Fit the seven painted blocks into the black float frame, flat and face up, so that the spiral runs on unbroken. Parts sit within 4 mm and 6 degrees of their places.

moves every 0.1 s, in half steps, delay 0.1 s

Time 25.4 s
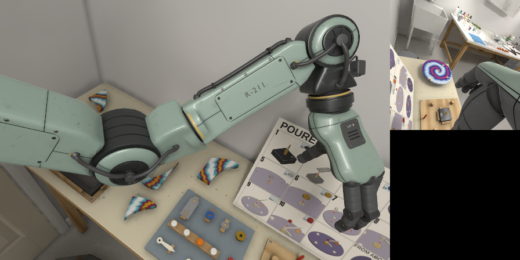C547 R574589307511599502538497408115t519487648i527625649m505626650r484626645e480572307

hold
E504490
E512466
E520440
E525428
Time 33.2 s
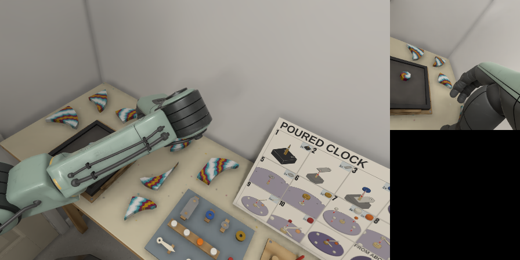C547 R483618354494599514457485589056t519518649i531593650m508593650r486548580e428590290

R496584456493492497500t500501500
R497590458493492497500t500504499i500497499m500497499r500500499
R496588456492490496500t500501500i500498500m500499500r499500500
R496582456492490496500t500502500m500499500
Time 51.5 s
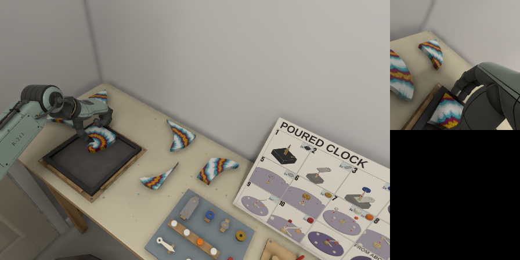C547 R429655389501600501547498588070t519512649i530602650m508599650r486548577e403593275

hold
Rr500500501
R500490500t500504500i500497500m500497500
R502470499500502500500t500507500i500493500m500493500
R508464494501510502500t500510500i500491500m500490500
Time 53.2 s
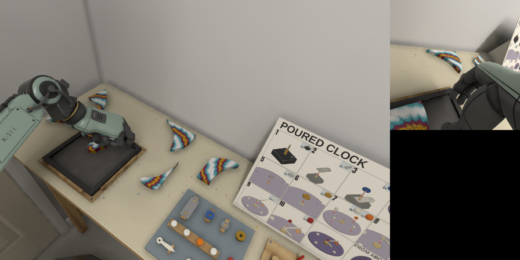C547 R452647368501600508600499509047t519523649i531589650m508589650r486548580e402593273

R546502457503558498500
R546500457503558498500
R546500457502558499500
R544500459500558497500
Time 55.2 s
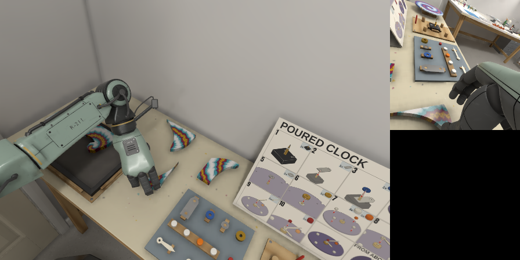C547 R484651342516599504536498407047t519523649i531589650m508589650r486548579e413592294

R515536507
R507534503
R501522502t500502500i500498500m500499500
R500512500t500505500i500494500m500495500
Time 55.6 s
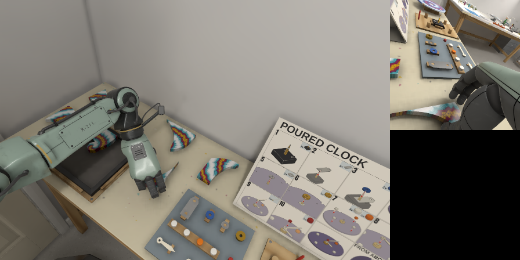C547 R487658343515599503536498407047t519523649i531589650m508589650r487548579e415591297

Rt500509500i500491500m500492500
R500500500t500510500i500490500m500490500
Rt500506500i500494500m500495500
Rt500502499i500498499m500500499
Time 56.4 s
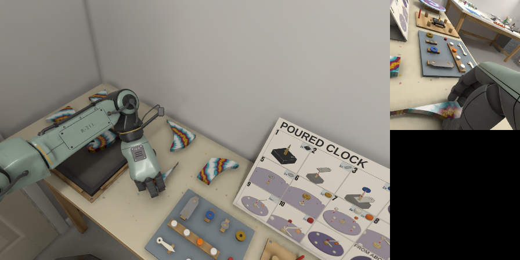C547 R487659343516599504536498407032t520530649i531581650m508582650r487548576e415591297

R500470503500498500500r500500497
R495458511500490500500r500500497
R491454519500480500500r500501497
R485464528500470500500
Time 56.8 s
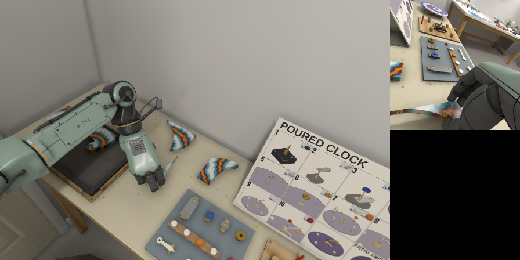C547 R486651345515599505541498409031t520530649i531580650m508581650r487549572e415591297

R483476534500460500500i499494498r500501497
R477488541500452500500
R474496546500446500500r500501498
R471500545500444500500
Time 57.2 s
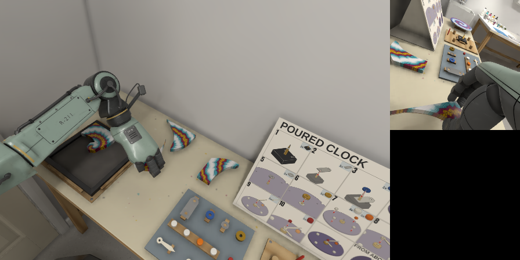C547 R481647353513599509568498427031t520530649i531580650m508581650r486550569e410592292

R467500543502442499500r500502499
R464500543503440500500
R465502540501440502500
R464502538501442502500
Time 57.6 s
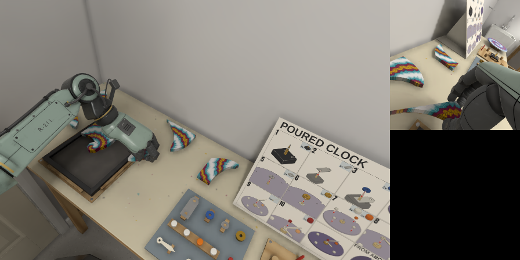C547 R474646363508599513593498464031t520530649i531580650m508581650r486552568e406593285

R461500535503442500500
R460500533503440500500
R458500530501440502500
R457500529501442502500
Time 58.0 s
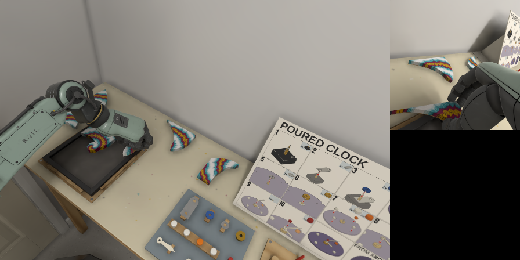C547 R465647371501599515600498509031t520530649i531580650m508581650r486552568e402593277

R455502527503442500500
R453500524503442500500
R451500520501440502500
R451500518501440502500
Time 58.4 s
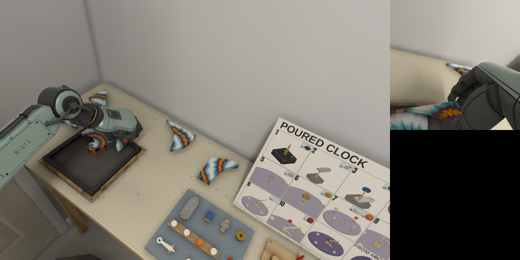C547 R454647377494599513585498552031t520530649i531580650m508581650r486552568e400593271

R452500515501442502500
R450502513501442502500
R449502512501440502500
R447500508500440503500
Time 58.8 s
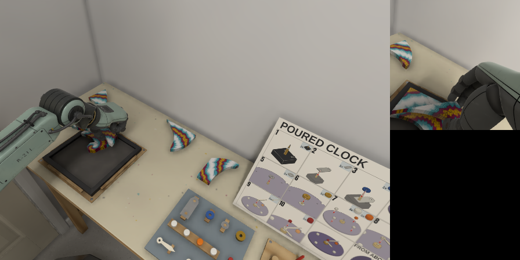C547 R443647380489599509554498584031t520530649i531580650m508581650r486552568e399593269

R447500506501442504500
R449500504501446504500
R452500502500450503500
R457500499500454503500
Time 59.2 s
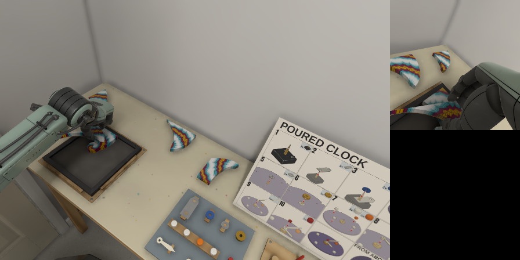C547 R431647381486599504513498599031t520530649i531580650m508581650r486552568e399593272

R462502498500458503500
R466504497500464503500
R469506495500468503500
R475508496500474503500
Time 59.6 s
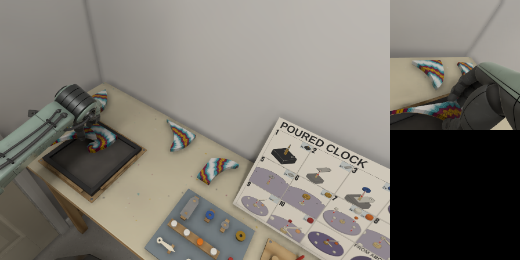C547 R423647380485599499483498598031t520530649i531580650m508581650r486552568e401593275

R480510497500480503500
R488514497500488500500
R493516497500494500500
R497510500
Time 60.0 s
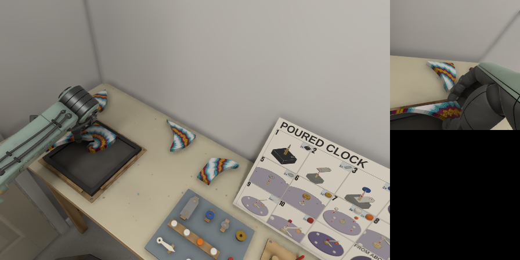C547 R419650379485599497470499595031t520530649i531580650m508581650r486552568e402593277

hold
hold
R501502502500496500500
R500502503500494500500t500509498i499495499m500495498r500500499
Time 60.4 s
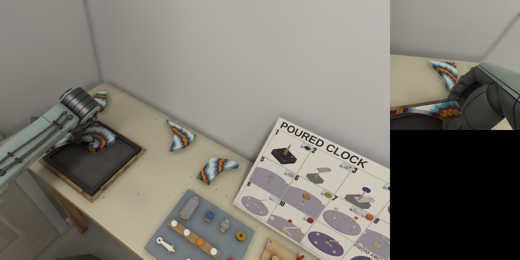C547 R419651379485599497469498595031t520530649i531580650m508581650r486552568e402593277

R500504503500496500500i499496499
R500506500t500508498m500496498
R500506500
hold
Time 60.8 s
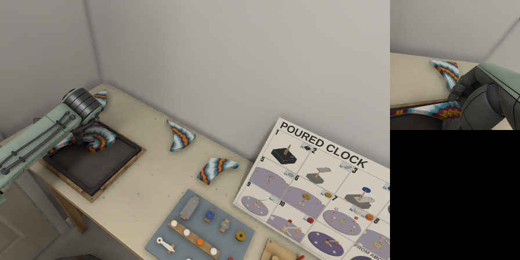C547 R419652380485599496466498594032t519529649i531580650m508581650r486552567e403593279

R501500502500502500500t500508499
R503500500500504500500
R503500500500504500500r500500501
R503500500500504500500
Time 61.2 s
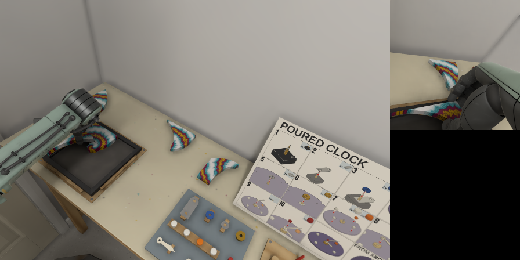C547 R419652380485599497468498595032t519529649i531580650m508581649r486552567e403593278

R503500500m500497499
hold
hold
R500500500500504500500
R500500500500506500500
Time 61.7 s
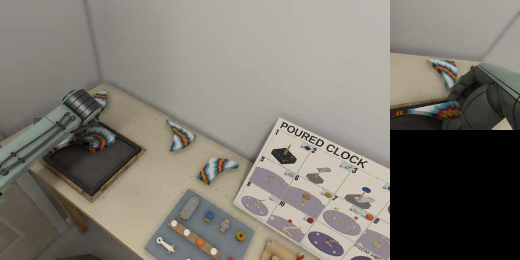C547 R420652380485599497469498595032t519529649i531580650m508581649r486552568e403593278

hold
Rt501506499i500498500m500497499
Rt500502500i500499500m500499500
Rt500499500i500500499m500501500
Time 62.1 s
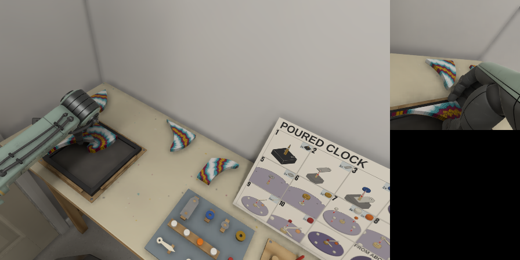C547 R420652380485599497472498596032t519529649i531580650m508581649r486552568e402593278

Ri500501500
Rt500499500m500501500
Ri500502500m500502500
Rt500497500i500503500m500504500
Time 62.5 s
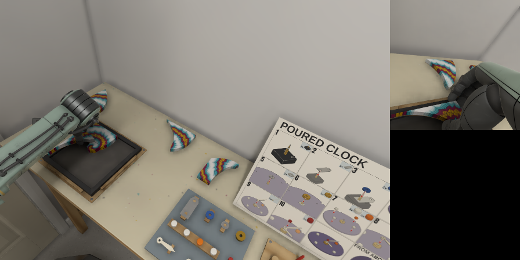C547 R420652380485599497472498596035t519527649i531582650m508582649r486552568e402593278

Rt500496500i500504500m500505500
Rt500497500
Rt500499500m500501500
hold
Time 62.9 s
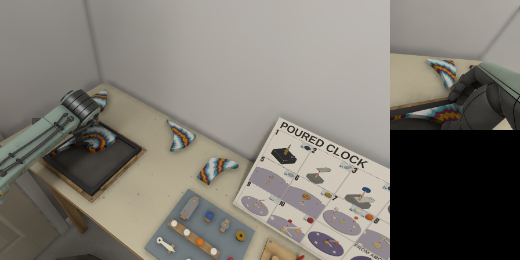C547 R420652380485599497472498596043t519524649i531586650m508587649r486552568e403593278

hold
R511482502
R521468502
R526474501t501501500i500501500r500498505
R524490503r500499506
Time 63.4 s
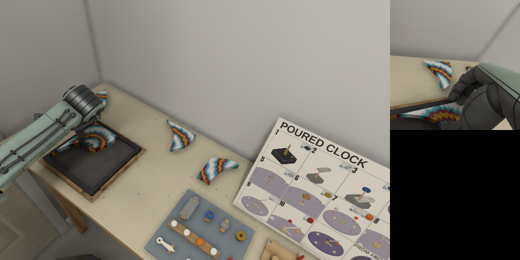C547 R423648380485599497472498596043t519524649i531586650m508587649r486552568e403593279

R514498502r500499506
R504500499r500499506
Rt500501500r500498505
Rr500499504
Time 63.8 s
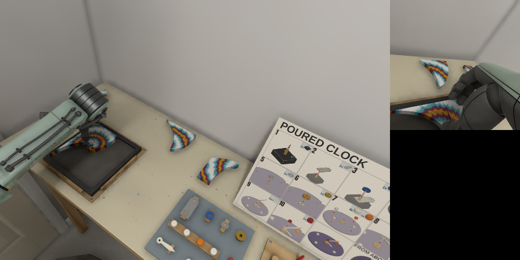C547 R425647380485599497472498596043t519525649i531587650m508587649r487549577e404593280

R502500499
R509504489501500494500r500500501
R520510476501500487500
R524514465503500483500
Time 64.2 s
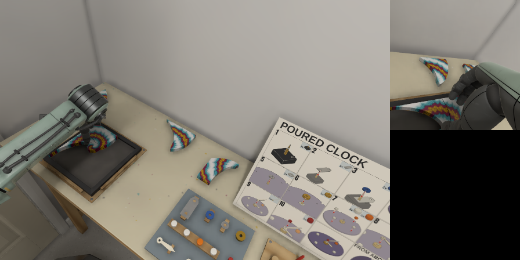C547 R427648379488599497472499596042t519525649i531587650m508587649r487549580e403593279

R526514464504502482500
R521512470502500486500
R516508481501500492500
R509506491499500496500
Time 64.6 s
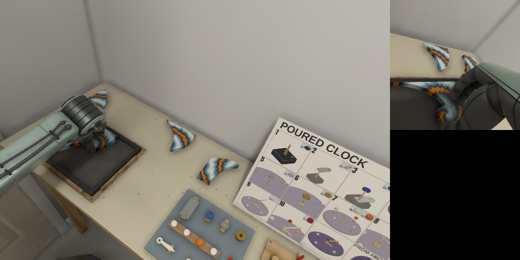C547 R433651372499600500472500596042t519525649i531587650m508587649r487549580e399593273

hold
hold
hold
R500500500
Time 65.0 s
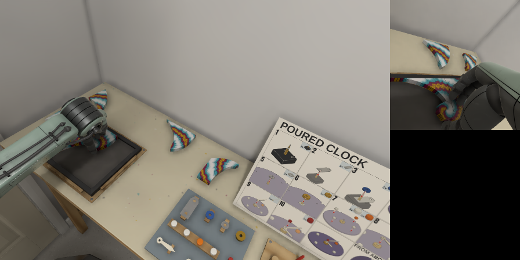C547 R433651371500600500472500596042t519525649i531587650m508587649r487549580e399593272

R500504500
R500506500
R500506500
R500502500
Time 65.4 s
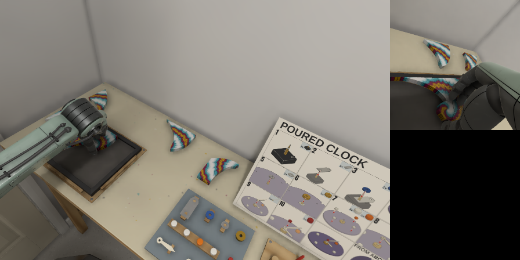C547 R433652371500600500472500596042t519525649i531587650m508587649r487549580e399593272

R500494500
R500490500
R500490500
R500488500
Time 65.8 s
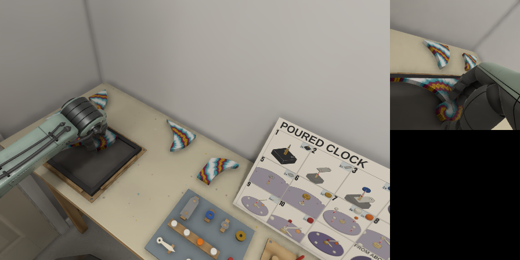C547 R433651371500600500472500596042t519525649i531587650m508587649r487549580e399593272

R500488500
R500488500
R500490500
R500492500
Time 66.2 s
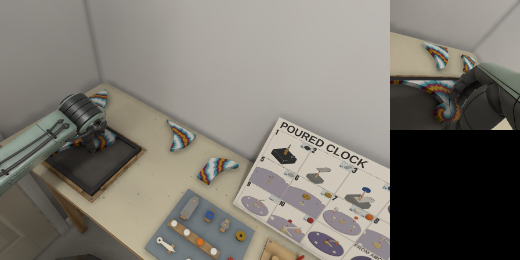C547 R433649371500600500472500596042t519525649i531587650m508587649r487549580e399593272

hold
hold
hold
R500480500
R500464500
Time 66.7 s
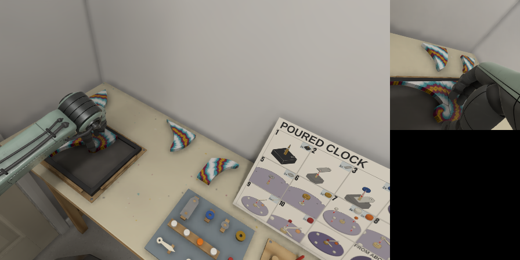C547 R433648371500600500472500596042t519525649i531587650m508587649r487549580e399593272

R500474500
R500492500500500500500
hold
hold
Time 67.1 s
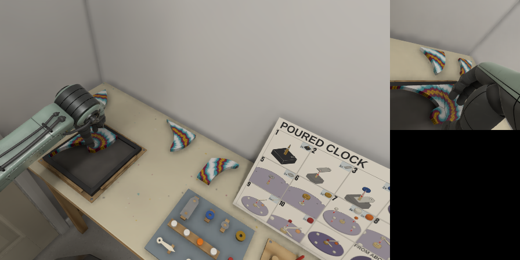C547 R433643371500600500472500596042t519525649i531587650m508587649r487549580e399593273

R488500514502502499500t500499500i500501500m500501501
R475502527502506496500t500495500i500505500m500505501
R462504540501508494500t500492500i500508500m500508500
R451506552501510494500t500490500i500510500m500510500
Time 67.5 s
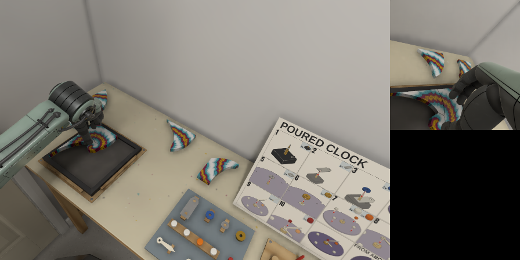C547 R430643375502600500475500597048t519523649i531590650m508590650r487549580e399593272

R444508562503510493500t500489500i500510500m500510500
R440510567505512494500t500489500i500511500m500511500
R437512570505512494500t500489500i500510500m500510500
R436512568504512492500
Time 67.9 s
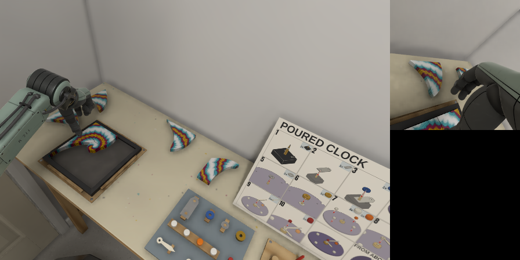C547 R417645389507600501484500599075t519509649i531604650m508604650r487549580e402593275

R439510563503512493500
R444506560503512493500
R452506554504510495500
R461508542502506496500
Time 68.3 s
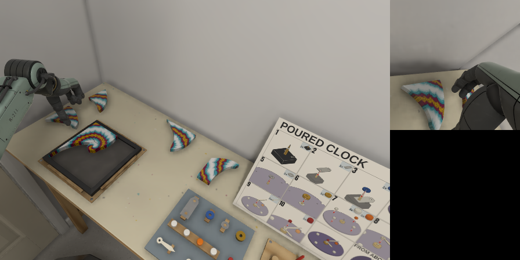C547 R405647404514599502493499600085t519503649i531608650m508608650r487549580e404593285

R472512530500504497500
R481514521502504499500
R491508511
hold
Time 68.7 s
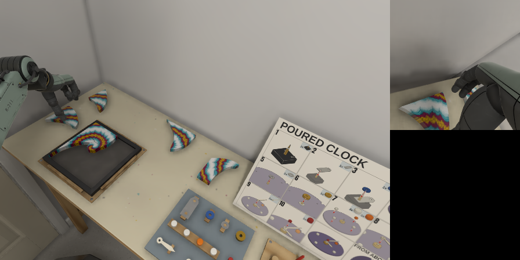C547 R399650410516599502496499600086t519503649i531608650m508608650r487549580e403592293

hold
hold
R484506499
R471516501
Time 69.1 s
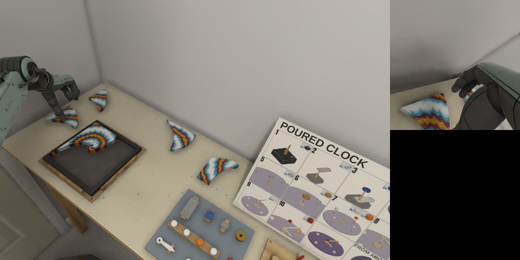C547 R399650410515599502496498600086t519503649i531608650m508608650r487549580e403592293

R474528501
R483538500500502500500
R493534500
R498522501i500499500m500498500
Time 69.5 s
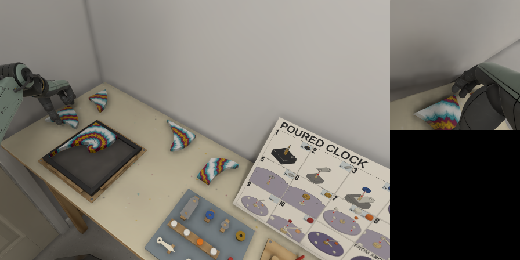C547 R394657410516599502497499600086t519503649i531608650m508608650r487549580e402592294

R500510500t500503500i500496500m500495500
Rt500507500i500493500m500492500
Rt500510500i500490500m500490500
Rt500510500i500490500m500495500
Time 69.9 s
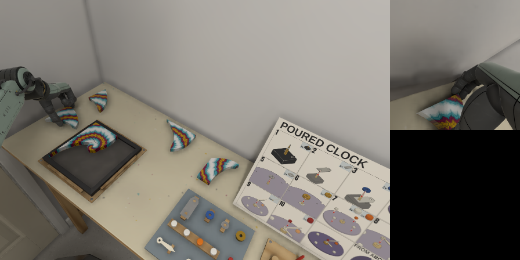C547 R394659410516599502497499600075t519508649i531602650m508602650r487549580e402592294

Rt500497500i499500500m500501500
Rt500501500i499501500m500498500
Rt500506500i499500500m500495499r500500497
R500498500t501510500i500496500m500494499r500500496
R500486500
